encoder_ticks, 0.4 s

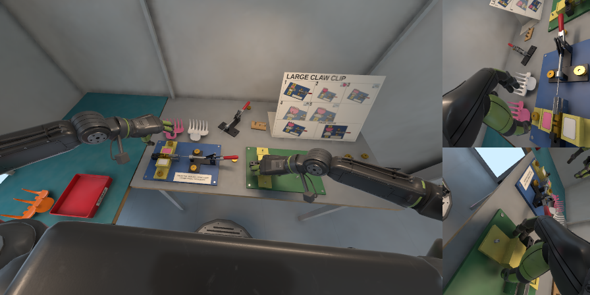R joints 50 63 -82 120 69 -36 -41, 366 -154 35, 30 -1 -95, 0 100 -1, 66, tips 15 6 125, 24 87 125, 6 87 126, -10 40 62, -21 39 58. L joints 71 84 -87 127 67 -31 -4, 420 266 159, 29 4 -95, -61 78 -16, 66, tips 15 -6 124, 24 -87 125, 6 -87 125, -10 -40 66, -22 -39 59. Torso joints 454. Base. Head 5 56. Camera 93 7 611, 56 5 -83, 9 -100 0
2621,2764,1110,3418,2830,1638,1580,66,15,6,125,24,87,125,6,87,126,-10,40,62,-21,39,58,2852,3007,1058,3493,2809,1696,1997,66,15,-6,124,24,-87,125,6,-87,125,-10,-40,66,-22,-39,59,454,0,0,2048,2104,2686

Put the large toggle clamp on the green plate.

2690,2716,1173,3396,2884,1583,1653,65,15,6,125,24,87,126,6,87,126,-10,40,65,-21,39,59,2852,3006,1058,3492,2810,1696,1996,66,15,-6,124,24,-87,125,6,-88,125,-10,-40,67,-22,-39,59,454,0,0,2048,2104,2685
